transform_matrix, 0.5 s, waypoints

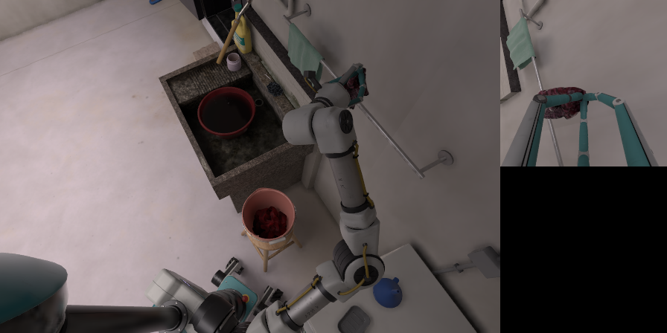R 775 -92 1584, 95 -5 -31, 11 -87 48, 1, tips 0 -9 198, 3 3 200, -7 4 199. Base. Camera 167 -223 2230, 30 31 -90, 57 -82 -9
matrix: 0.289 0.112 0.951 0.775 0.490 -0.871 -0.046 -0.092 0.823 0.479 -0.306 1.584; gripper: 0.001; thumb: 0.000 -0.009 0.198; index: 0.003 0.003 0.200; middle: -0.007 0.004 0.199
base: 0.000 0.000 0.000

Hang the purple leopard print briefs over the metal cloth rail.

matrix: 0.272 0.101 0.957 0.857 0.489 -0.871 -0.047 -0.130 0.829 0.480 -0.286 1.597; gripper: 0.074; thumb: 0.000 0.030 0.178; index: -0.046 -0.026 0.164; middle: 0.041 -0.023 0.166
base: 0.000 -0.001 0.000
